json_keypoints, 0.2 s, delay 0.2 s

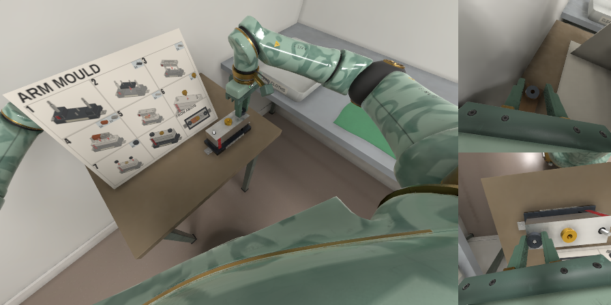R 527 -208 89, 0 0 -100, -48 87 0, 26. L 715 221 55, 49 -65 -58, -80 -60 0, 37. Base. Camera 170 -24 481, 48 -18 -86, -36 -93 0
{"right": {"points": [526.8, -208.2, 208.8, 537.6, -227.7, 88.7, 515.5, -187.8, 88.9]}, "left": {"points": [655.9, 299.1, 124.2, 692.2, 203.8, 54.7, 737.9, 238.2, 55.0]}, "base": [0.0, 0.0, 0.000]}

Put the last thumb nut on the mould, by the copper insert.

{"right": {"points": [527.8, -208.2, 215.0, 546.3, -230.8, 95.0, 509.8, -184.9, 95.0]}, "left": {"points": [656.7, 298.0, 102.5, 692.9, 202.7, 33.1, 738.6, 237.1, 33.2]}, "base": [0.1, -0.1, 0.000]}
